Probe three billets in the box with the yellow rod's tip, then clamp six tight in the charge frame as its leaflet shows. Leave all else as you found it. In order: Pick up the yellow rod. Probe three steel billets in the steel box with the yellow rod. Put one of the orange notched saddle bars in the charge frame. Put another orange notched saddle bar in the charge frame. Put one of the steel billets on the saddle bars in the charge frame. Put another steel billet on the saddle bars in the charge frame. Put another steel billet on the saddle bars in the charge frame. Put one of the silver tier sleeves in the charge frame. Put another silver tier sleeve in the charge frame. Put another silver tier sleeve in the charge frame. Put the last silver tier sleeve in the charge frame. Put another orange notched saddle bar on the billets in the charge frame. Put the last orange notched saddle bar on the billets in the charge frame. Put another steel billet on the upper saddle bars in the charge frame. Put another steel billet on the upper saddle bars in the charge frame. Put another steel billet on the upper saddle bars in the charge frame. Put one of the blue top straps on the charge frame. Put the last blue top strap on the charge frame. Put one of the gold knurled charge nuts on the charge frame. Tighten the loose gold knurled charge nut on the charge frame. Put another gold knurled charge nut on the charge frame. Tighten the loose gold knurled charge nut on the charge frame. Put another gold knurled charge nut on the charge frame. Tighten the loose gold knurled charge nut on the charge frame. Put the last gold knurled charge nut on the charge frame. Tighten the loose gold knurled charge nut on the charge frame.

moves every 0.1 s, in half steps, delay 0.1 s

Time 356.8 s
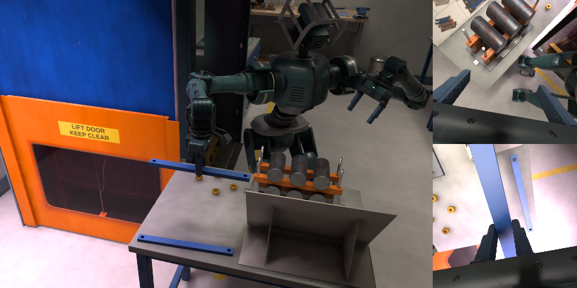C530 R495659483499600500474500403025e484615557 L635645554452587488476500597110e713641593

R617504551e490502514 L456512478500520500500
R617512553e496502506 L464508482500516500500
R619512551e504496496 L472506488500512500500
R619512551500498498500e512490488 L486504494
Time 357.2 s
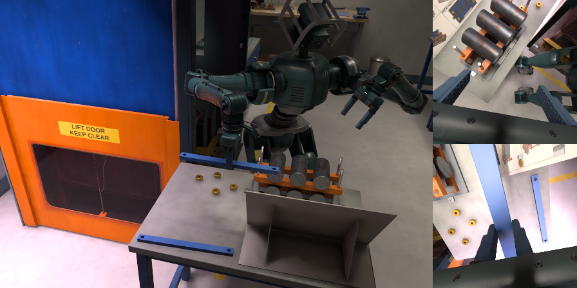C530 R519661494499600500474500403025e483616558 L626647549451587495489500599110e706642585

R619512551e518486482
R617512551e526484474
R621512553e536480466
R619514553e544478462
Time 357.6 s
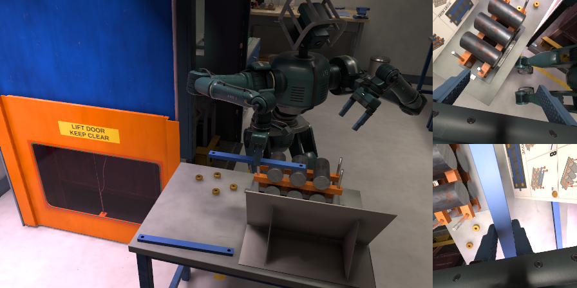C530 R543665505499600500474500403025e488613553 L625648549450587496491500600110e706642585

R617514551e552476459
R617512551500500498500e562474457
R612512549e570476457
R592510541e562482465
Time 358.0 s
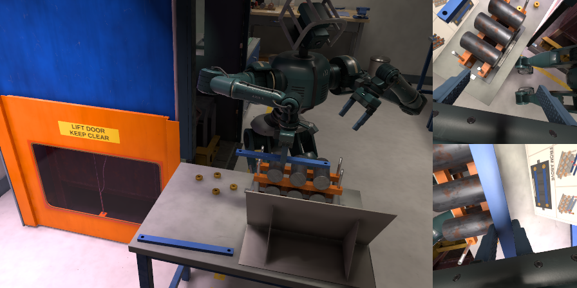C530 R567669515499600499474499403025e501608544 L625648549450587495490500600110e706642585

R568504531502498498500e550486475
R540500518e528492486
Re510496496
hold
